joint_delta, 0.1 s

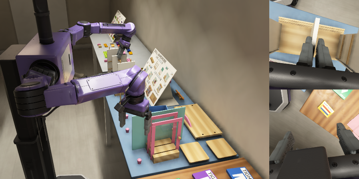R joints 154 72 30 113 -41 -105 4, 440 -370 347, 0 0 -100, 87 -50 0, 94. L joints 80 81 92 64 -35 -138 53, 370 625 245, -41 -13 -90, -30 95 0, 13. Torso joints 831. Base. Camera 398 -1175 962, 4 87 -49, 100 -5 1

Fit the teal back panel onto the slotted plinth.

R500500500499500500499500 L512493501490512477514500 B500500500
